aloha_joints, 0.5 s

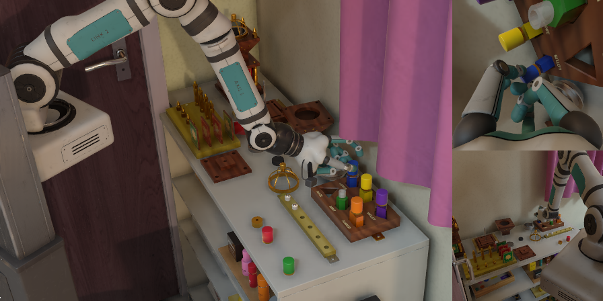R joints 40 57 105 -2 -40 -107, 597 -441 86, 67 -52 -53, 46 85 -26, 19, tips 0 -17 145, -22 7 87, -9 -14 111, -8 17 148, -39 -13 146. Torso joints 766. Base. Camera -594 -1286 1115, 57 61 -55, 69 -72 -8
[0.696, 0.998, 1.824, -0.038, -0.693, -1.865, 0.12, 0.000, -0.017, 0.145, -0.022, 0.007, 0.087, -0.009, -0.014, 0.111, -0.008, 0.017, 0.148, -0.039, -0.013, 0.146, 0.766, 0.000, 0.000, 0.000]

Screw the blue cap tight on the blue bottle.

[0.522, 1.029, 1.744, 0.741, -0.720, -2.177, 0.00, 0.000, -0.003, 0.137, -0.020, 0.007, 0.093, -0.012, -0.016, 0.105, -0.002, 0.001, 0.140, -0.039, -0.013, 0.146, 0.766, 0.000, 0.000, 0.000]
